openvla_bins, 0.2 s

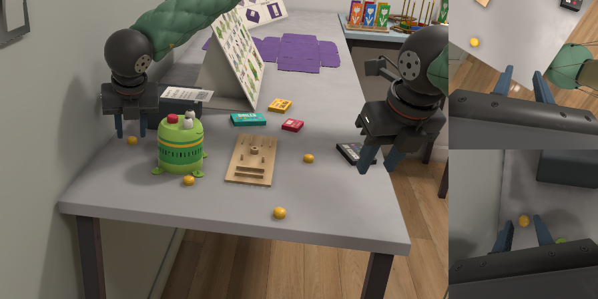R -201 -40 1046, -12 67 74, 98 -6 21, 38. L 243 23 770, -12 66 74, 98 -6 21, 38. Camera 474, 4 -89 -45

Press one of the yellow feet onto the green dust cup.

127 137 132 129 128 129 87 128 128 128 128 128 128 87
